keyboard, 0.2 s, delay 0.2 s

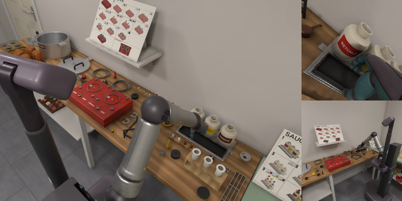R 301 909 778, 2 100 -2, 64 1 77, 53, tips 15 13 124, 23 81 125, 6 81 125, -10 43 56, -22 42 51. Base. Camera 942, 3 65 76, 100 -5 0

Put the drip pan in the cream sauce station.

> thumb -1 -25 5 index 1 14 2 middle 0 14 3
